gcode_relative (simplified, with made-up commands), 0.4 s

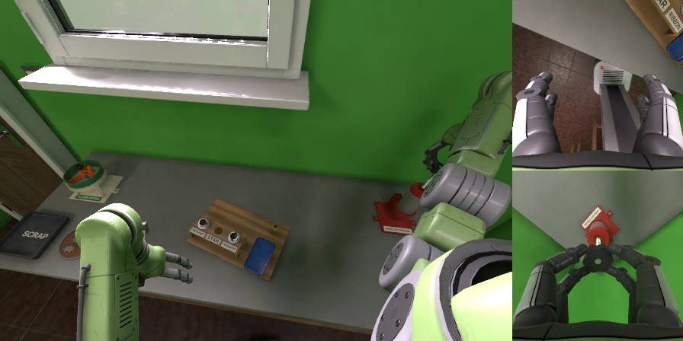R 443 -670 313, -1 -1 -100, 90 43 -1, 27, tips 19 -21 146, 18 22 146, -18 18 145, -18 -18 146. L 344 180 203, 0 0 -100, 0 -100 0, 126, tips 18 74 147, 18 -74 147, -18 -74 147, -18 74 147. Base. Camera 111 -23 802, 67 -15 -73, -22 -98 0

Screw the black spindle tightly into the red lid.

T1 G91 G1 X-0.2 Y1.0 Z-0.2 A0.3 B-0.5 C-40.3 S12.8
T2 G91 G1 X-0.3 Y0.2 Z0.1
